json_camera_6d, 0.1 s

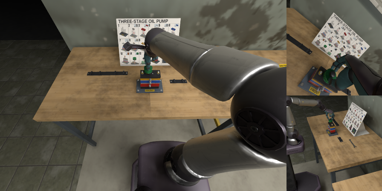R 25 -162 620, 0 55 83, -2 -83 55, 27, tips 15 26 125, 24 67 126, 6 68 126, -10 40 62, -22 40 55. Camera 593, 0 -57 -82
{"arm": {"position": [0.025, -0.162, 0.620], "rotation": [-1.000, 0.016, -0.014, -0.021, -0.833, 0.552], "gripper": 0.027, "thumb": [0.015, 0.026, 0.125], "index": [0.024, 0.067, 0.126], "middle": [0.006, 0.068, 0.126], "ring": [-0.010, 0.040, 0.062], "little": [-0.022, 0.040, 0.055]}}

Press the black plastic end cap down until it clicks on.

{"arm": {"position": [0.025, -0.163, 0.618], "rotation": [-1.000, 0.016, -0.014, -0.021, -0.833, 0.552], "gripper": 0.027, "thumb": [0.015, 0.026, 0.125], "index": [0.024, 0.068, 0.126], "middle": [0.006, 0.067, 0.126], "ring": [-0.010, 0.040, 0.063], "little": [-0.021, 0.039, 0.059]}}
